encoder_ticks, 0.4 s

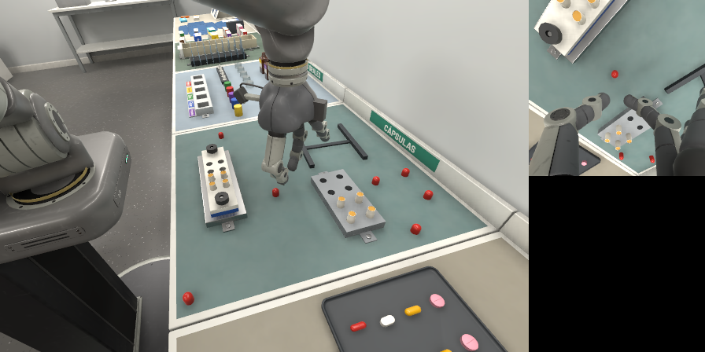R joints 76 44 85 117 -71 80 -36, 499 -96 83, -1 0 -100, 74 68 0, 21, tips 0 -23 176, 30 124 157, 0 21 178, -30 124 158. Torso joints 665. Base. Camera 361 -472 407, 18 74 -65, 96 -28 -6
2918,2553,3014,3378,1236,2963,1639,21,0,-23,176,30,124,157,0,21,178,-30,124,158,665,0,0,2048

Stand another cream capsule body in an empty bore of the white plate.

2804,2608,2905,3190,1190,3024,1529,22,0,-23,176,30,124,157,0,22,178,-30,125,157,665,0,0,2048
